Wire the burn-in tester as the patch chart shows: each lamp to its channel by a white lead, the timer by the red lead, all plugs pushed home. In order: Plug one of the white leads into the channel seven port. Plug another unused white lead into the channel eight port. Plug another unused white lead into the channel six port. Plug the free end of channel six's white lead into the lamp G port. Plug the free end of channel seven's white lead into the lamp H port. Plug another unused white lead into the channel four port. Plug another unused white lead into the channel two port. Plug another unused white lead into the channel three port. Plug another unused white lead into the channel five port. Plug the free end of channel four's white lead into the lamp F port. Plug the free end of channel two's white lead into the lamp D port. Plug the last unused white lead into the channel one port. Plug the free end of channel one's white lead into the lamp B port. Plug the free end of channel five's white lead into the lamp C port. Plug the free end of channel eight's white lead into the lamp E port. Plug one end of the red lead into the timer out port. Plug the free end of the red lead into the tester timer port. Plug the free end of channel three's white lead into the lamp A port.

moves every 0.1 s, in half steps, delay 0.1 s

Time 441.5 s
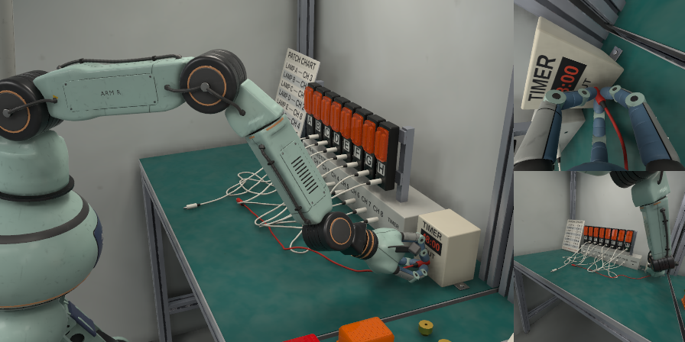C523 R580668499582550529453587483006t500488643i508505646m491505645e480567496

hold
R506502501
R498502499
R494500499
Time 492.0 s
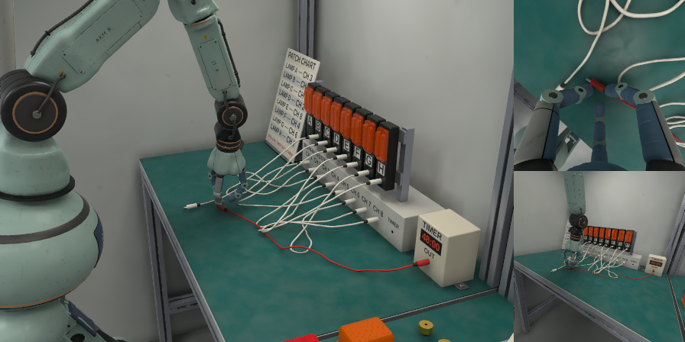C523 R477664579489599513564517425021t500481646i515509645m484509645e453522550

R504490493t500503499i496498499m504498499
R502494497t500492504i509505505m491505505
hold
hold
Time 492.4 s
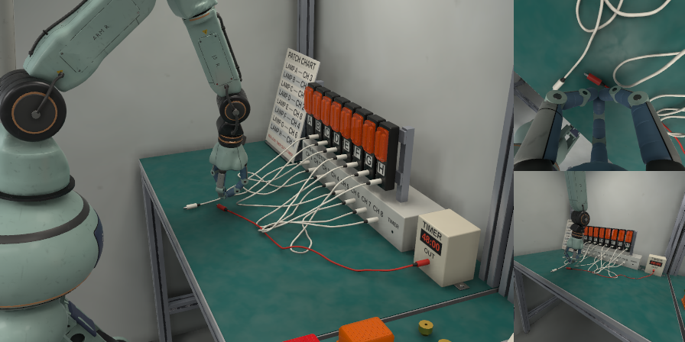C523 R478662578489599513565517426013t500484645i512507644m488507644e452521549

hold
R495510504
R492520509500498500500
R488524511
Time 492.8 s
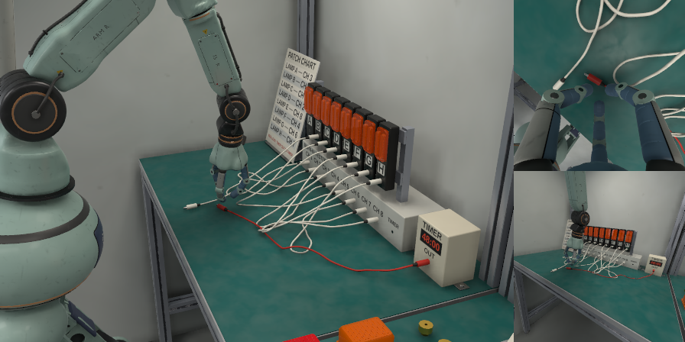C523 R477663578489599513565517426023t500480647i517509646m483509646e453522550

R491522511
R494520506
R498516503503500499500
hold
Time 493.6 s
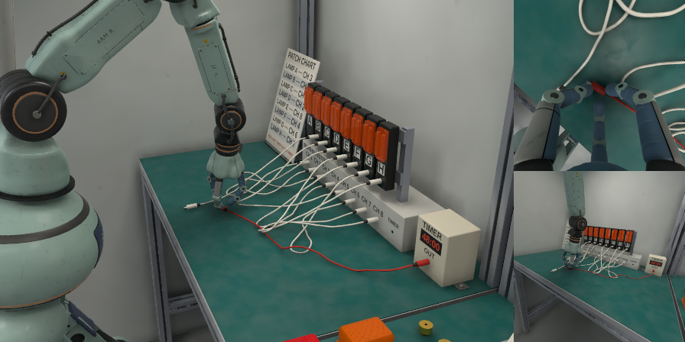C523 R475669580489598513565518426023t500480647i517510646m483509646e455526553

R501514503499498502500
R502510501
R499508502
R495508504
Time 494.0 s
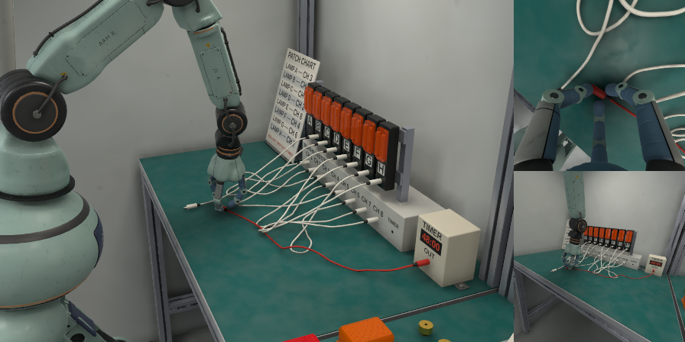C523 R475671581488598513566518427023t500481646i517510646m483509646e456528553

R494508506
R494508506t500498501
R495510504
Rt500498501
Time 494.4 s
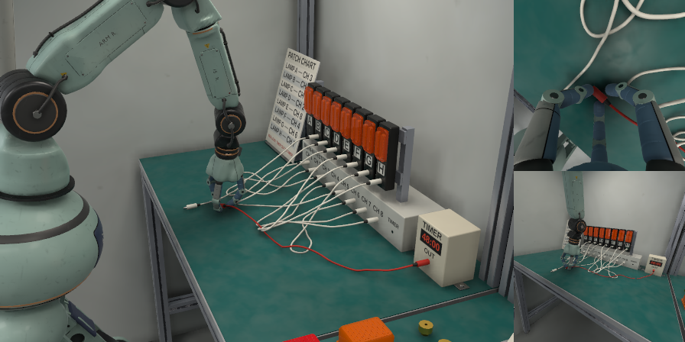C523 R474671582488598513566518427023t500481646i517510646m483509646e456528554

hold
Rt500497502
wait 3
Rt500498501i496498500m504498500
hold
Rm504498500
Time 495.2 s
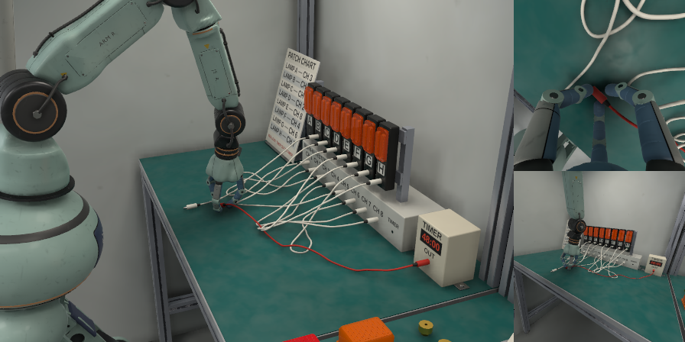C523 R474671582488598513566518427019t500481646i515508646m485508646e456528554

Rt500499501i496498500m504498500
Ri496498500m504498500
Ri496498500m504498500
Rt500500501i498499499m503499499
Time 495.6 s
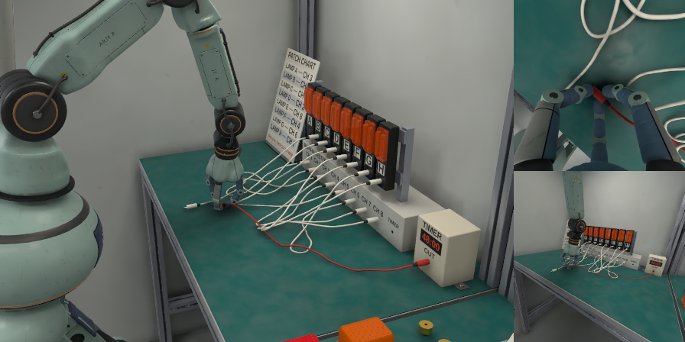C523 R474671582488598513566518427015t500481646i512507647m488507647e456528554

Rt500504499i493496496m508496496
hold
Rm507496496
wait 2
R500500500
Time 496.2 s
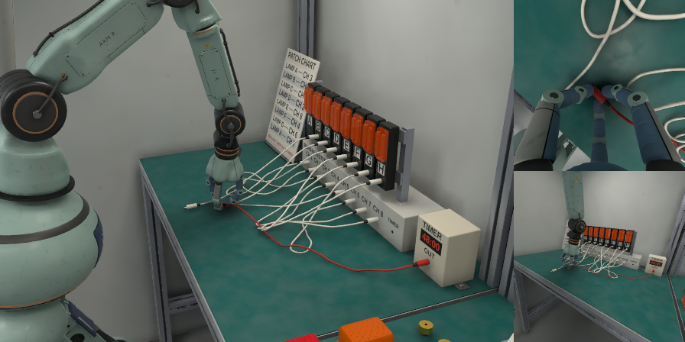C523 R474671582488598513566518427014t500482645i511506646m488507647e456528554

R498492499
R494480494499502497500
R492466483501506498500t500504498i492497496m508496496
R485456455505528508500t500505498i491496495m509496495
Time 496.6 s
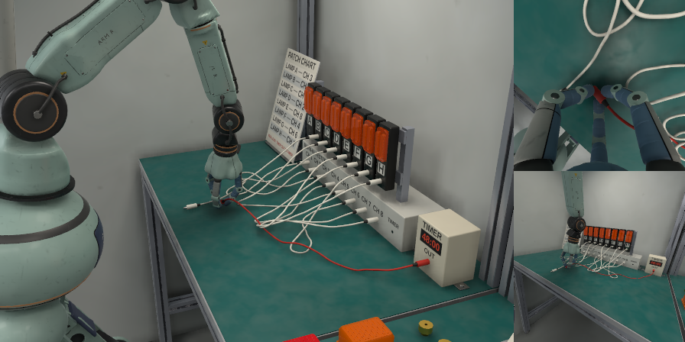C523 R473667581489598514564518425012t500483645i511505646m489506646e453524552

R481456429508550517500i490496494m510495494
R489464413511564521500t500505498i489495494m511495494
R498476409512568522500t500506497i488495493m512495493
R508486408514570518500i487495493m513495493
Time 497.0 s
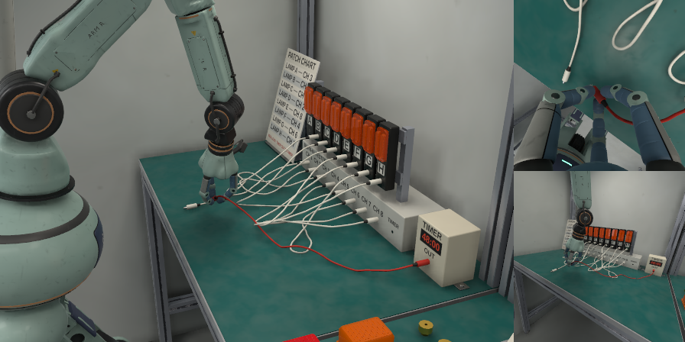C523 R471659564484595527523530408010t500484645i511505645m489505646e454516537

R517490409515570514500t500507496i486495492m514494492
R525494412514570511500t500507497i485495491m515494491
R531494413515570507500i484494491m516493491
R539496416515570502500t500508497i483494490m517493490
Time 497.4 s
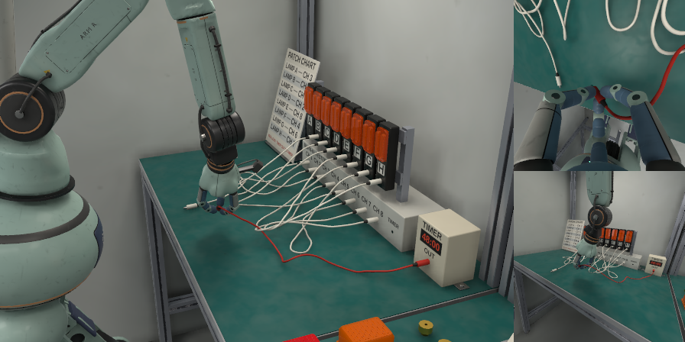C523 R476657545496590544471541413009t500486644i510504645m490505645e456516520

R546498418515568498500t500508496i482494489m518492489
R556500417516566493500t500509495i481493488m519492488
R566500421514564490500t500511494i480490487m520490487
R580502429512560484500t500512494m521489486
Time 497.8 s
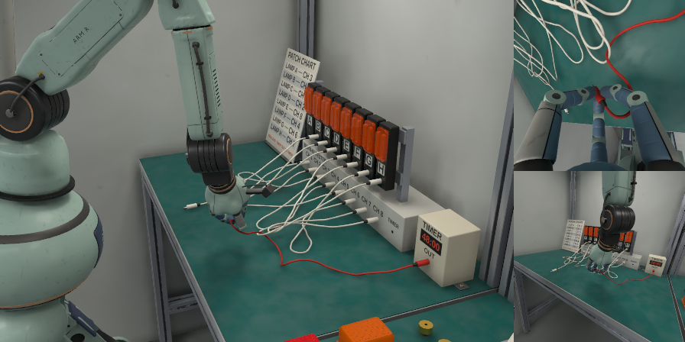C523 R489657528523584550436551443008t500486644i510504645m490505645e458518505

R591504441510556480500t500512494i479489486m522489485
R601506455508548476500t500513493i478489485m523489484
R609508469505540473500t500514492i477489484m524488483
R619514487502534471500t500515492i476489483
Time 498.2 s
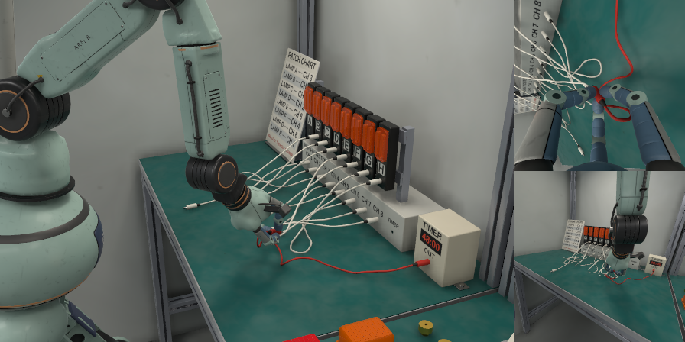C523 R511658517552574541430565472007t500486644i510503645m490504645e463525501

R620516504499526471500i475488483m525487482
R618520522499520471500t500516491i474488481m526487481
R618522534499516471500t500517491m527486480
R614526543499510471500t500518490i473487480m528486479
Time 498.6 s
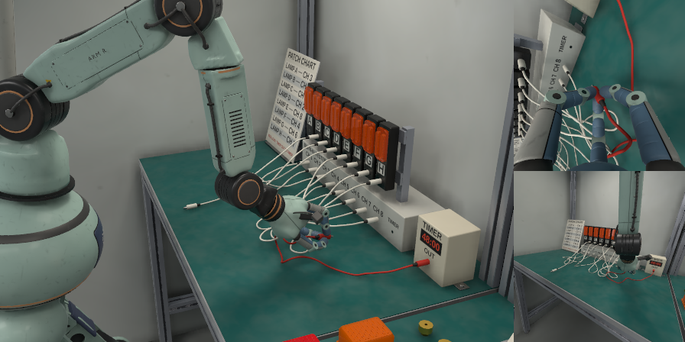C523 R537662519572562531440578483007t500487644i510503645m490504645e472538507

R610528547500506474500t500518489i472486478m529486478
R595526545500504477500t500519488i471486477m529485476
R574522537500500481500
R548514525500498488500
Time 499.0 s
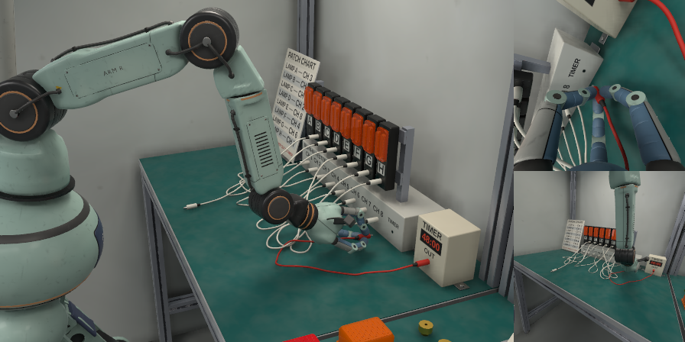C523 R558668527582549529453587485007t500487644i510503645m490504645e478553513

R523506517500498493500
R510502511
hold
hold
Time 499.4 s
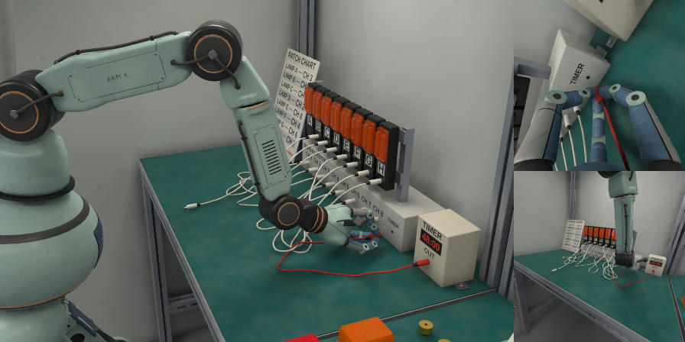C523 R561668529583547529456588484007t500487644i510503645m490504645e479556514

hold
R499500502
hold
R502500501
R508500503
R515500507
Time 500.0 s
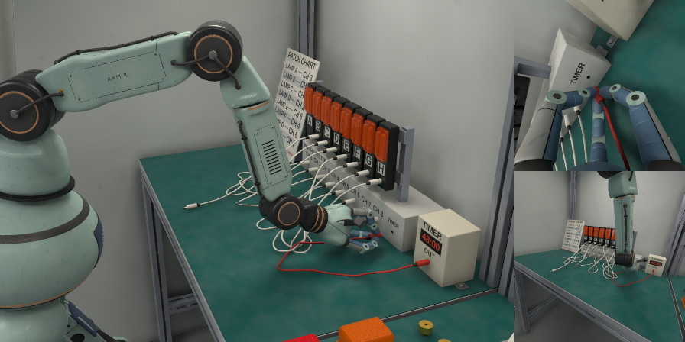C523 R562668529583547529456588484007t500487644i510503645m490504645e479556514

R516500508501500498500m530485476
R516500508501502498500
R514500504
R510500504
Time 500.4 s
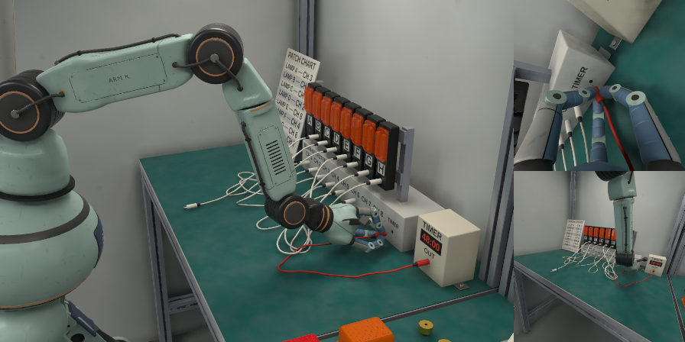C523 R565668530584546529456589485007t500487644i510503645m490504645e480558515

hold
hold
hold
hold
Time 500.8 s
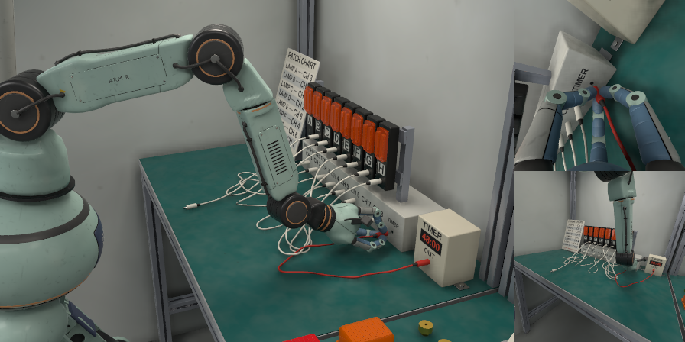C523 R566669531584546529456589485007t500487644i510503645m490504645e480558516

hold
R504498500
R507498500
R509498501
R508500503
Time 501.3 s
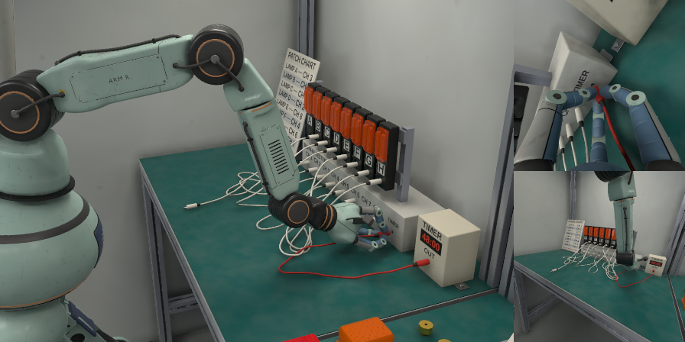C523 R567668530584546529456589485006t500488643i510504645m490504645e480558515

R511500505t500517490m531486476
R513500506
R517500506
R519502507
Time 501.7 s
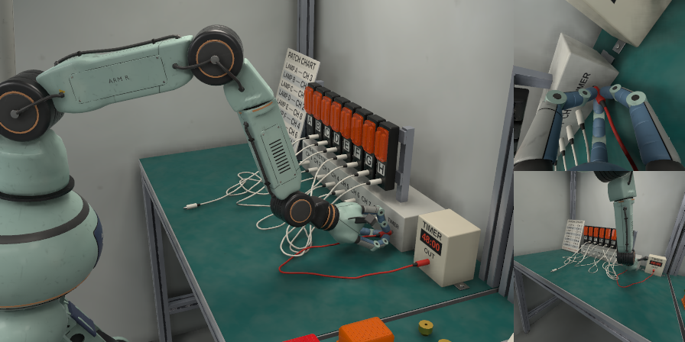C523 R568668531584546529456589485006t500488643i509504645m490505645e480559516

R521500508
R522500509t500516491i471485476m530483475
Rt500517490i471484477m529483476
R516502508
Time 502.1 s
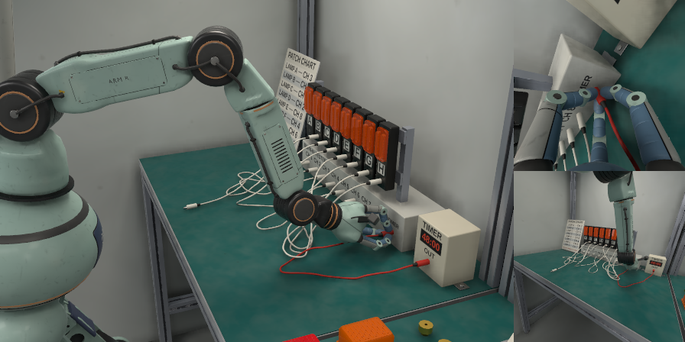C523 R569668531584546529456589485006t500489642i509505645m490506645e480559516

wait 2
R507502504
R499502502
R496502500
R492502497
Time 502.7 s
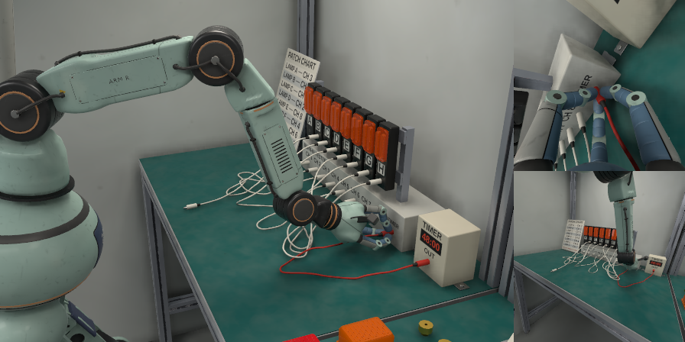C523 R569668531584546529456589485006t500488643i510504645m490505645e480559516

hold
hold
Rt500514492i477489484m524489484
Rt500505498i492496496m509496496
Rt500499500i501500500m499500500
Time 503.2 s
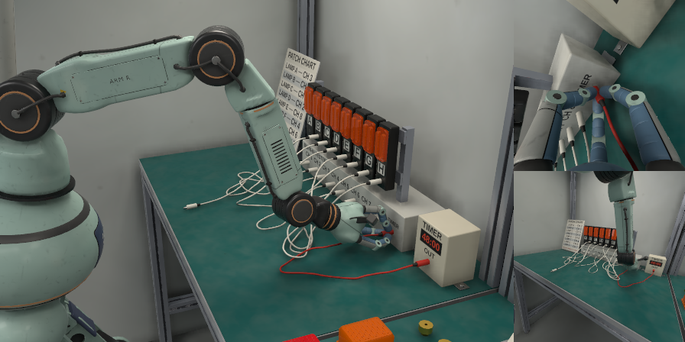C523 R568668531584546529457589485007t500487644i510503645m489504646e480559516

Rt500497500i503501500m498501500
Rt500496499i504502499m496502499
hold
hold
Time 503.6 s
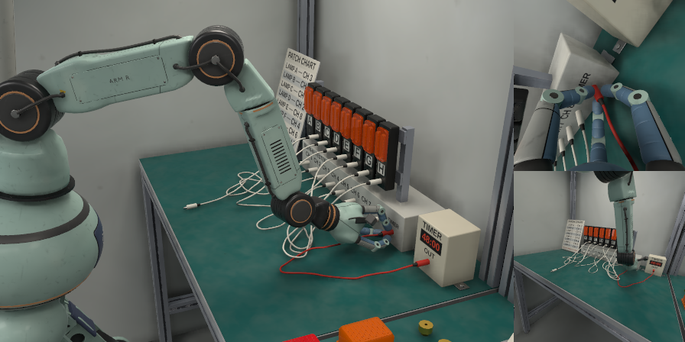C523 R568668531584546529456589485015t500483643i514505645m486505645e480559516

Rt500499501i504504501m496504501
R496498500t500498502i504505501m496504501
R478490493500500504500t500497502m497504501
R455478486499502509500t500497502i502503501
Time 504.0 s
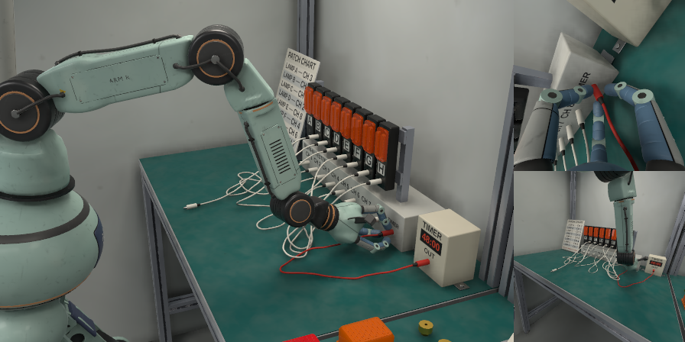C523 R566667530583547529455588485024t500480645i517509646m482509646e479557515

R429450477500506512500
R413426474500506512500i501501501m499501500
R408408480501504510500
R411404492497496508500i499500500m501500500
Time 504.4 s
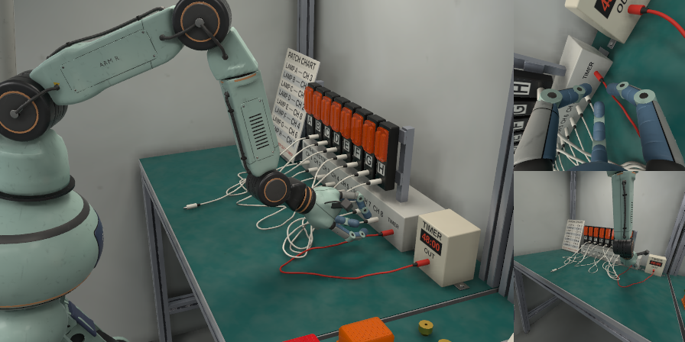C523 R549653525581553525448585487027t500478646i519511647m481511646e471536514

R412412509489472507500t500504498i493496497m507496497
R414424521481446507500t500500501i499499500m501500500
R416442532475430506500t500506498i492495496m507496497
R420460542469424504500t500498501i502501501m498501501
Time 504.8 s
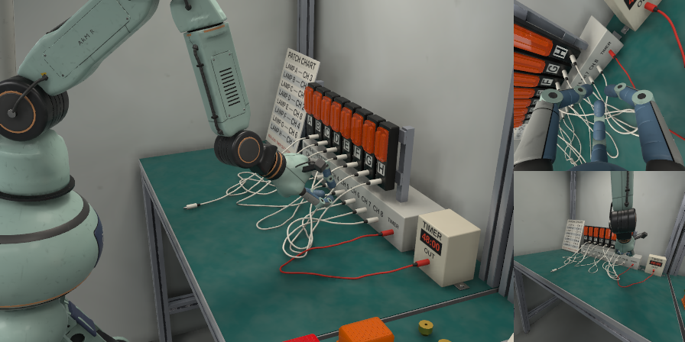C523 R529636530567561543454579459020t500480646i515508645m485509645e457516511

R423476548466420502500t500500501m498501501
R425484552464418501500
R428492554465418499500
R429498557465418499500
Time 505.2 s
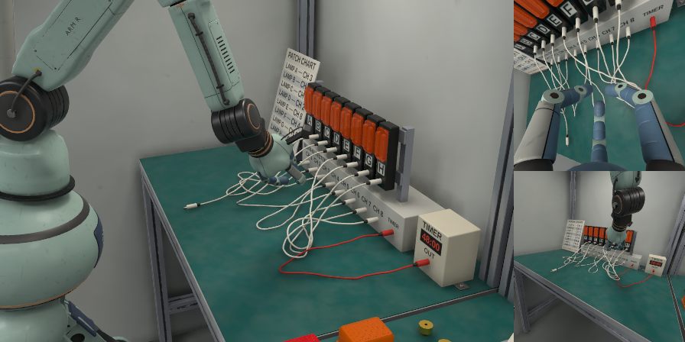C523 R512632541537574556490563423023t500480647i517509646m483510646e449509513

R430504560466418498500
R430508563465418495500
R430512563467418493500
R432514564469416493500
